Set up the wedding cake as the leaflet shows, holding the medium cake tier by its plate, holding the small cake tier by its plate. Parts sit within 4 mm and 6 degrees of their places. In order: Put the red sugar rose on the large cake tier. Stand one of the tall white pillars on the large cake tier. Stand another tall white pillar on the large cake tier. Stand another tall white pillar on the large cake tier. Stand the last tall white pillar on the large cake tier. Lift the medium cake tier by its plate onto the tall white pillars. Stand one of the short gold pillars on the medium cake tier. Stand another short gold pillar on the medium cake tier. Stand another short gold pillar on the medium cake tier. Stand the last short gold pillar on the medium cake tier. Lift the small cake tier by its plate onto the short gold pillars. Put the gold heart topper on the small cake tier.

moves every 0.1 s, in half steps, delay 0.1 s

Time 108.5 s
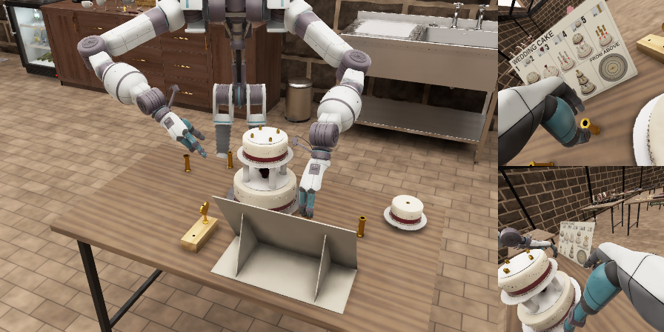C531 R458692602571569510513500401084t522486652i522627654m508554593e339634707 L550724549500600500529500596040t521472653i530412655m506411654e606644674

L500546500t500496500i500505500m500504500
L500532500t500496500i500505500m500504500
L500516500t500496500i500505500m500504500
Lt500496500i500505500m500504500
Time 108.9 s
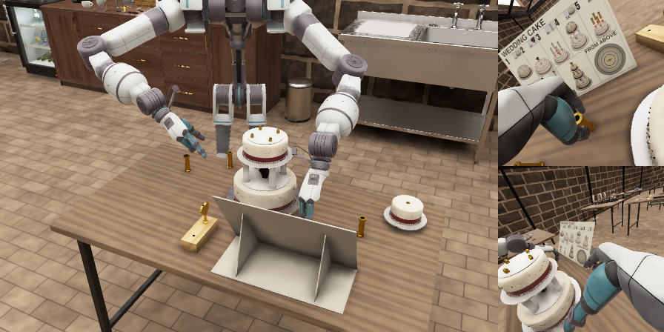C531 R458692602571569510513500401084t522486652i522627654m508554593e339634706 L550734549500600500529500596030t522467653i530418655m506416654e603648674

Lt500496500i500505500m500504500
Lt500496500i500505500m500504500
Lt500496500i500506500m500504500
Lt500496500i500506500m500504500
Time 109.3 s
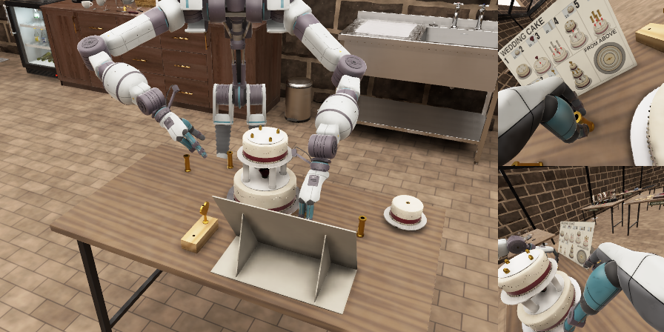C531 R458692602571569510513500401084t522486652i522627654m508554593e339634707 L550734549500600500529500596020t522463653i530424655m506421654e603648674

Lt500495500i500506500m500504500
Lt499500500i500501500m500504501
Lm500504500
L500498500m500505500
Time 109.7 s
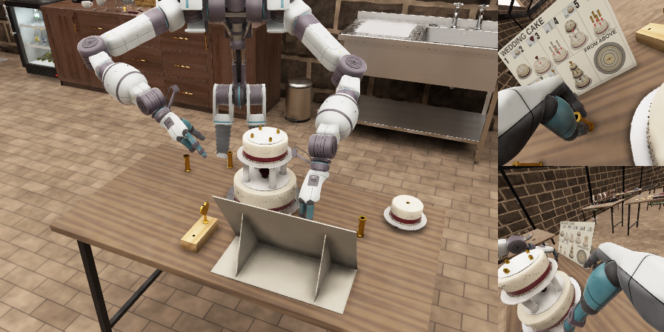C531 R458692602571569510513500401084t522486652i522627654m508554593e339634707 L550734549500600500529500596013t521460654i530428656m506425654e603648674

L500480500t500498499i500503499m500501499e510484498
L499456502t501493498i500505498
L498424506t501489497i500507498m500501499
R500500500 L494408515500498500500m500502499
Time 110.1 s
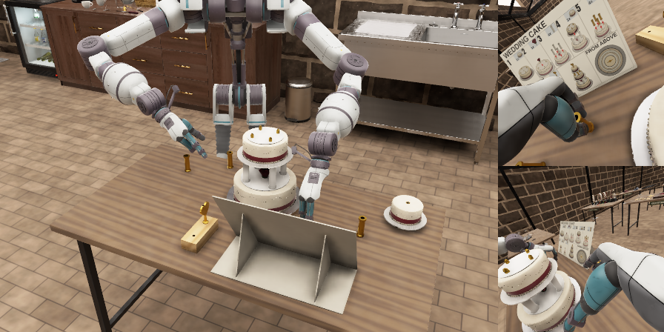C531 R458692602571569510513500401084t522486652i522627654m508554593e339634706 L550730549500600500529500596012t521461653i530429655m506427654e605646674

L490396524500496500500t501490498m500503499
L487394531502494501500t501490498i499507498m500504499e542454513
L485392535502492501500t501489497i499508497e540452512
L484392539502492501500i499509497m500504498e538454514
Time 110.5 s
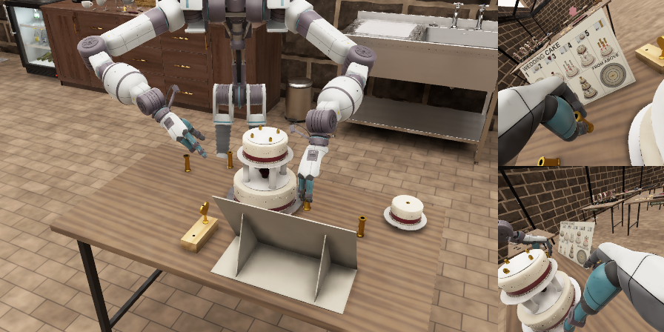C531 R458692602571569510513500401084t522486652i522627654m508554593e339634706 L548710554500600499527501596010t521459653i530429655m506427654e613638677

L480394542502492501500e531460513
L481394540502492501500e528460510
L483394541502492501500e525460508
L483396541503492499500e519460506
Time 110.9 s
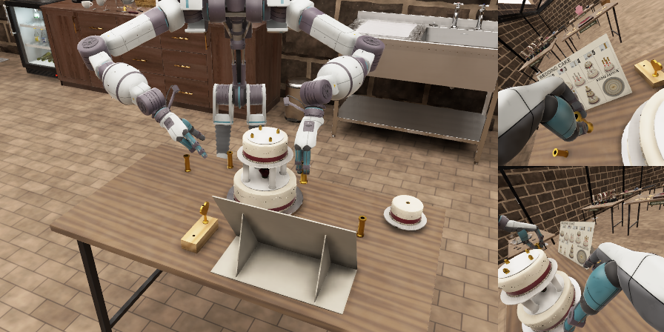C531 R458692602571569510513500401084t522486652i522627654m508554593e339634706 L545687562500600499521501598010t521459653i530430655m506428654e620629680

L481392540503492499500e516458504
L480392542502494501500e514458504
L478406554502494501500e516464504
L472416566502492501500e517468507
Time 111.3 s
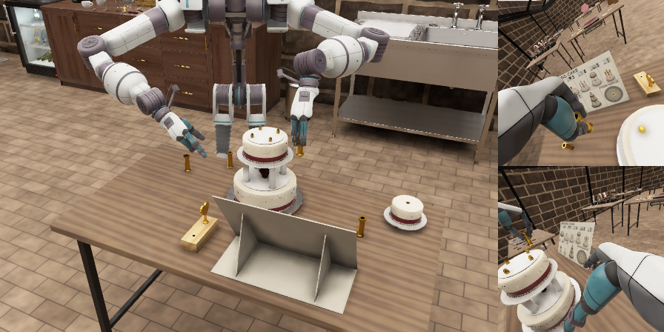C531 R458692602571569510513500401084t522486652i522627654m508554593e339634706 L542666571500600499516501599010t521459653i530430655m506428654e624621681

L464438582502492501500e515478511
L459462593503492499500e515486515
L457492597503494499500e514496514
L461512590
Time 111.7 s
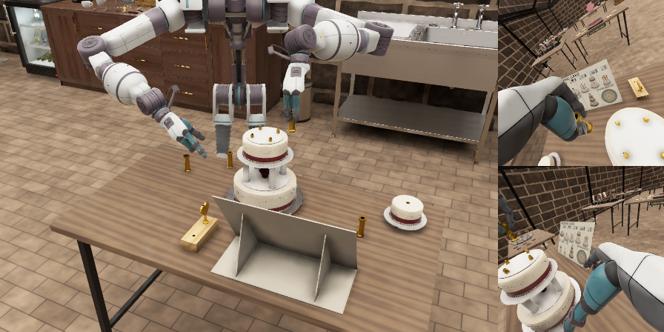C531 R458692602571569510513500401084t522486652i522627654m508554593e339634706 L535652587500600499510501599010t521459653i530430655m506428654e628616684

L473528565502498501500
L485530535
L492524514
Lt501492498i500506498m500502500
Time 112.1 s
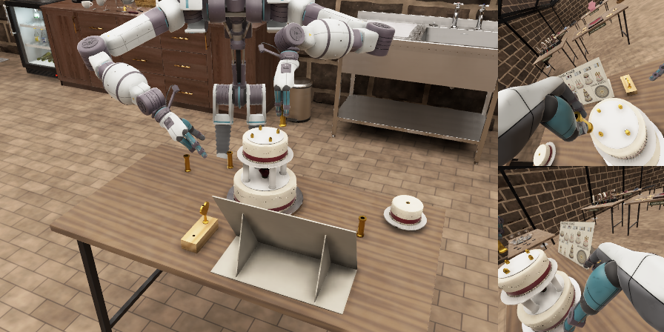C531 R458692602571569510513500401084t522486652i522627654m508554593e339634706 L529656601500600499508501600010t521459653i530430655m506428654e630618687

hold
hold
hold
hold
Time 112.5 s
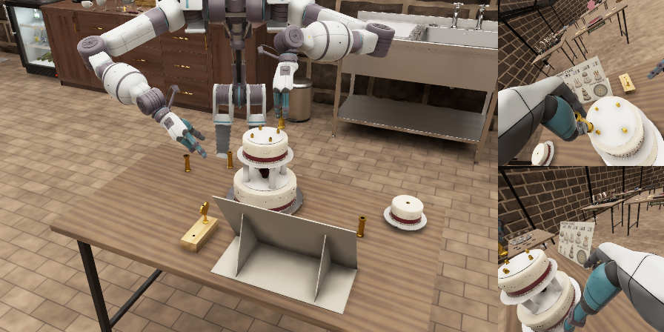C531 R458692602571569510513500401084t522486652i522627654m508554593e339634706 L529657601500600500508500600010t521459653i530430655m506427655e630619687

L499502502
L497504503
L493506506
L493506506
L493508506
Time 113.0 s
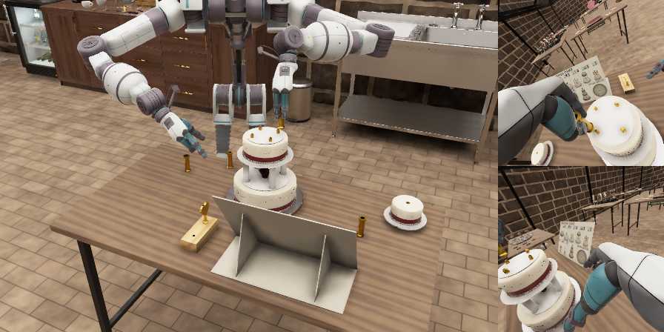C531 R458692602571569510513500401084t522486652i522627654m508554593e339634706 L528658602500600500508500600010t521459653i530430655m506427655e630619687

L495508507
L495508507
L495506507
L493508506
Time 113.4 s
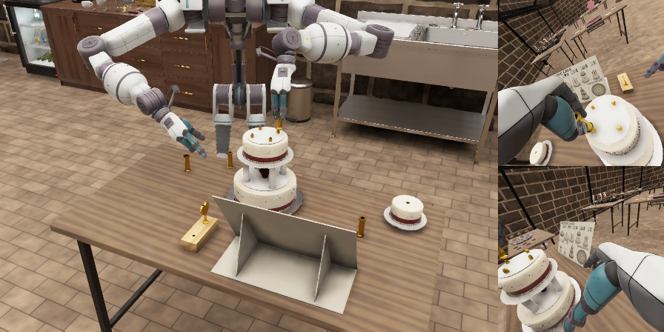C531 R458692602571569510513500401084t522486652i522627654m508554593e339634706 L527660603500600500508500600010t521459653i530430655m506427655e630620687

L494510504
L497512501
L500510500
L500510500
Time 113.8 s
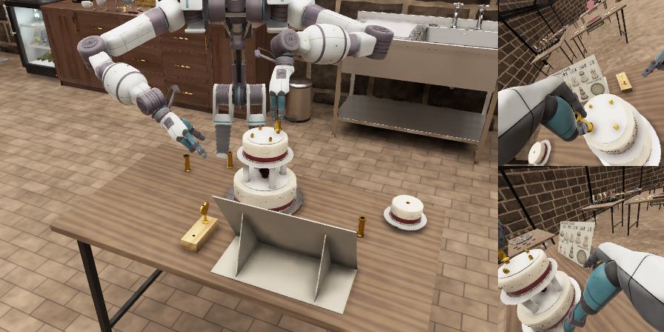C531 R458692602571569510513500401084t522486652i522627654m508554593e339634706 L526661604500600500508500600010t521459653i530430655m506427655e629621687

L500510500
L500512500
L500512500
L500512500
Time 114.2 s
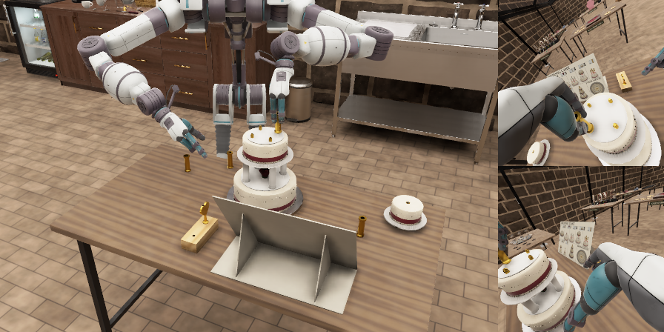C531 R458692602571569510513500401084t522486652i522627654m508554593e339634706 L526664604500600500508500600010t521459653i530430655m506427655e629622687

L500512500
L500512500
L500498500t500491498i500507498m501503499
hold
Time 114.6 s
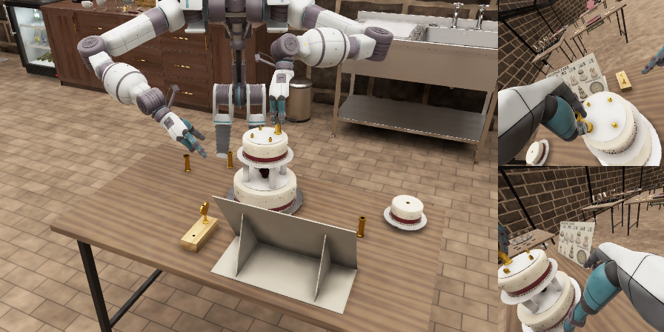C531 R458692602571569510513500401084t522486652i522627654m508554593e339634706 L526665604500600500508500600010t521459653i530430655m506428655e629623687

L501498498
Lm500503498
hold
hold
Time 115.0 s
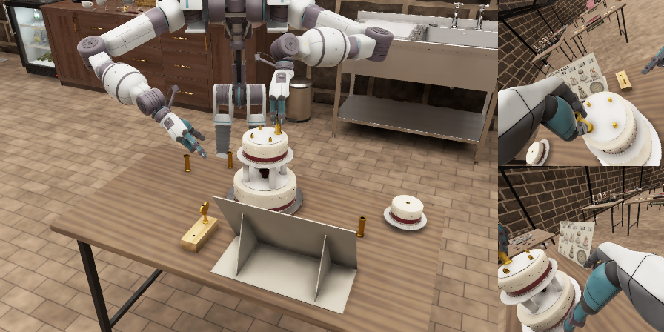C531 R458692602571569510513501401084t522486652i522627654m508554593e339635706 L526665604500600500508500600010t520459653i530430655m506427655e629623687

Lt501495499i499503499m500502500
Lt500501500i500501500m500500501
Li500499500m500499500
Lt500501500
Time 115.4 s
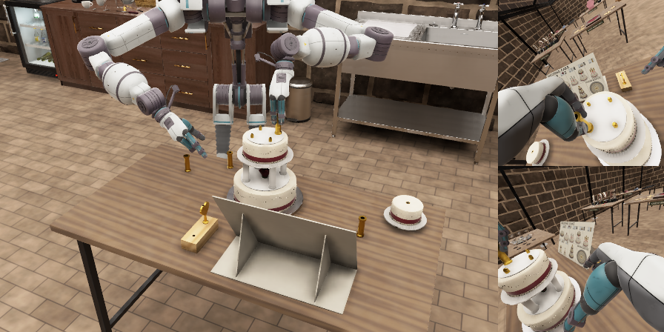C531 R458692602571569510513500401084t522486652i522627654m508554593e339634706 L526665604500600500508500600011t520460653i530430655m506427655e629623687

Li500499500m500498500
Lt500501500i500498500
Lt500505500i500494500m501494500
Lt501509499i500488499m500492499
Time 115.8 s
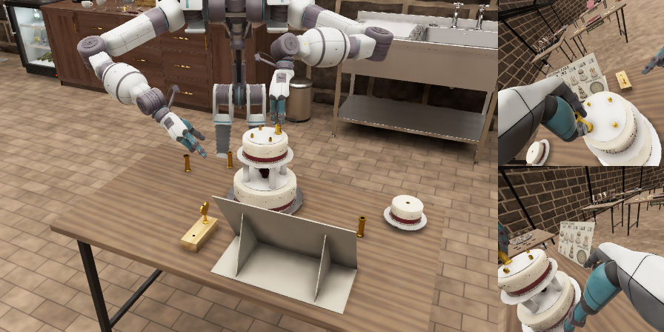C531 R458692602571569510513500401084t522486652i522627654m508554593e339634706 L526665604500600500508500600014t520461653i530428655m506425655e629623687

Lt501510500i500487500m500490500
Lt501510500i500487500m499490500
Lt501508500i500490500m500491500
Lt500504500
